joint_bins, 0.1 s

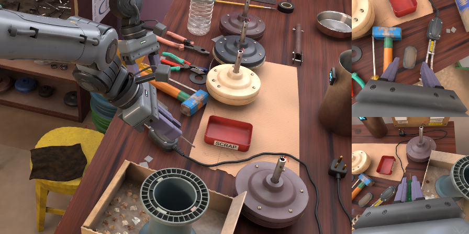R joints 103 29 -126 116 -35 -41 -35, 543 -73 167, 67 22 -71, 32 -95 0, 13. L joints 79 60 -112 125 -34 -32 -78, 424 188 70, 41 -28 -87, -56 -83 0, 58. Torso joints 488. Camera 642 -720 782, -11 74 -66, 97 23 9

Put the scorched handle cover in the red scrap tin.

128 128 128 128 128 128 128 1 124 121 128 120 132 129 126 156 128
